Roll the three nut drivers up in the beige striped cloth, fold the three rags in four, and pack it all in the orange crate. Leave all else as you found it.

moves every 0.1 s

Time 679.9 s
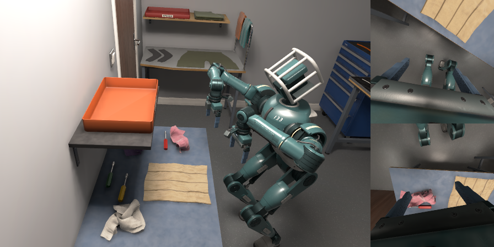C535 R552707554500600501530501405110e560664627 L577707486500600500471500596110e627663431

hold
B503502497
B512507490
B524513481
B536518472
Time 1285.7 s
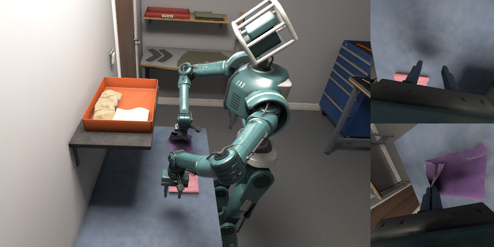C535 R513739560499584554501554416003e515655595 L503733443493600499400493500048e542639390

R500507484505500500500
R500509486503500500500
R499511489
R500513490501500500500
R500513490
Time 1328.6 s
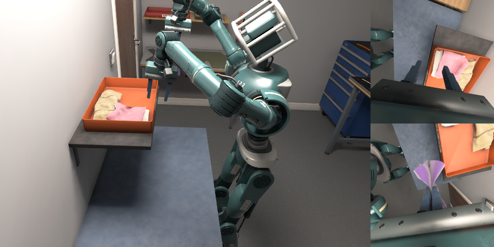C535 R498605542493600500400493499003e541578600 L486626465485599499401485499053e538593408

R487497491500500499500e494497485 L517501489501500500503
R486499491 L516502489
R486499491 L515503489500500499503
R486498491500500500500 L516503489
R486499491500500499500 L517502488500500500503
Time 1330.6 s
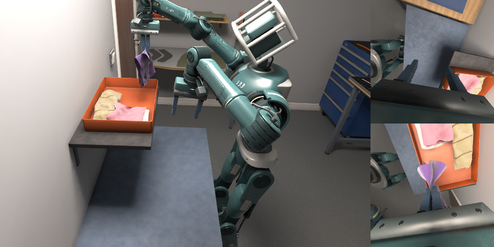C535 R467606525501600500400501499003e525585558 L511630445485599500401485499070e558604388

R496510500500500496500e499505485
R498511500500500496500e499504490
R500511500500500496500e498504495
R501511501500500496500e498502497
R501511501500500496500e498502497
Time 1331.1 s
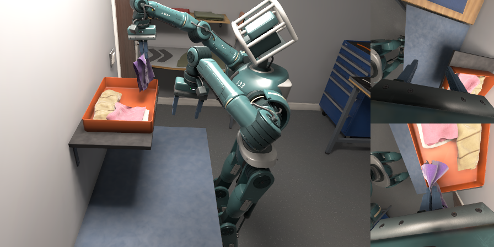C535 R466612526509600500400509499003e525587553 L511630445486599500401486499070e558604387

R500507500e499501497
Re499500498
hold
L500500500
hold
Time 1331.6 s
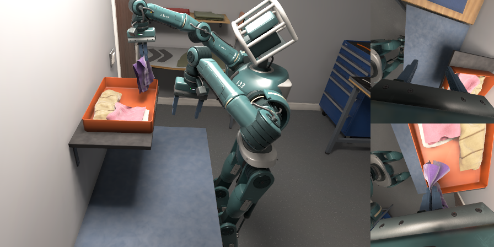C535 R466614525511599500401511499003e525587552 L511630445485599500401485499070e558604387

hold
hold
hold
hold
hold
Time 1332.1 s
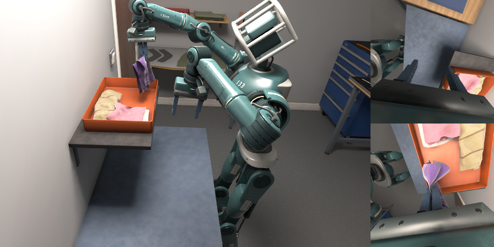C535 R466614526511599500401511499003e525587552 L511630445486599500401485499070e558604387

hold
hold
hold
hold
hold
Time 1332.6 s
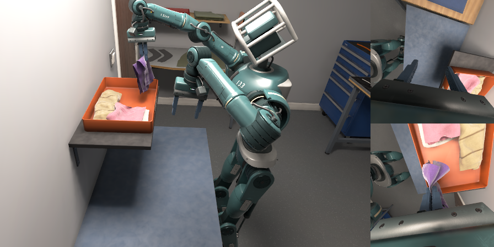C535 R466614526511599500401511499003e525587552 L511630445486599500401485499070e558604387

R502507500501500498500
R504514500501500497500e501495513
R505516500500500497500e501493519
R506515500499500498500e500495518
R505515500500501498500e499499516
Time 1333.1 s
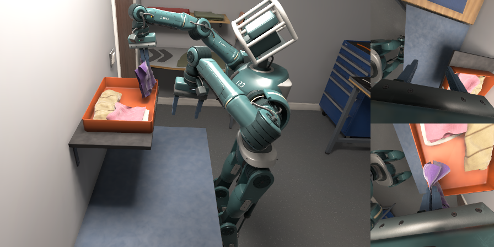C535 R468620526515599500401515499003e525585558 L511630445485599500401485499070e558604387

R505515500500500498500e497501514
R503514500
R501513500500500499500
R498512500
R495513500
